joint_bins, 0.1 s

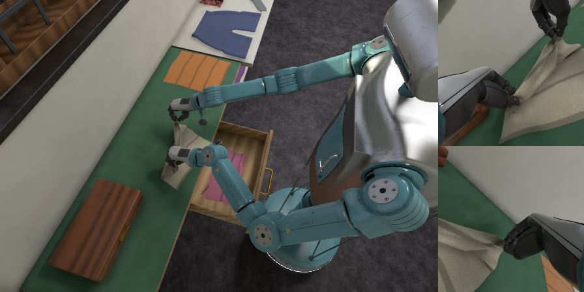R joints 59 2 -48 53 3 -52 46, 699 -69 843, 23 0 -97, 97 0 23, 0, tips 15 41 123, 22 55 125, 5 57 125. L joints 46 17 -51 80 -2 -58 54, 636 115 823, 28 0 -96, -96 -1 -28, 0, tips 17 -41 125, 24 -52 126, 3 -46 125. Torso joints 301. Base. Camera 377 526 1696, 12 -52 -85, -96 -29 4

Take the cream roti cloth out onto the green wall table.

128 127 128 125 127 130 129 0 128 128 128 128 128 128 128 128 128 126 128 128 129 126 128 129 0 128 128 128 128 128 128 128 128 128 128 128 128 128
